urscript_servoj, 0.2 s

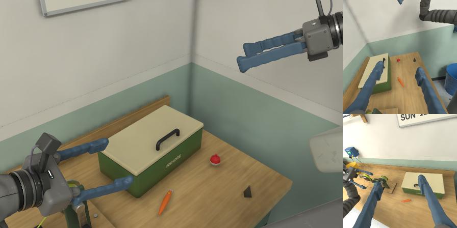R joints 92 30 -29 124 -133 112 9, 423 -32 498, 55 71 -44, 75 -65 -10, 92. L joints 24 44 37 127 -104 121 -77, 370 296 334, 38 -87 -31, -90 -27 -35, 83. Camera -104 371 773, 76 -32 -56, -38 -93 2
servoj([1.6073, 0.5289, -0.5094, 2.1718, -2.3170, 1.9599, 0.1548]) # right
rq_move(66) # right
servoj([0.4171, 0.7645, 0.6476, 2.2100, -1.8175, 2.1143, -1.3360]) # left
rq_move(84) # left

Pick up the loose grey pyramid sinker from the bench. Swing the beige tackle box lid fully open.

servoj([1.6104, 0.5315, -0.6543, 2.0869, -2.2896, 2.0105, 0.0492]) # right
rq_move(80) # right
servoj([0.4946, 0.8141, 0.4381, 2.2619, -1.9548, 2.0475, -1.2133]) # left
rq_move(103) # left
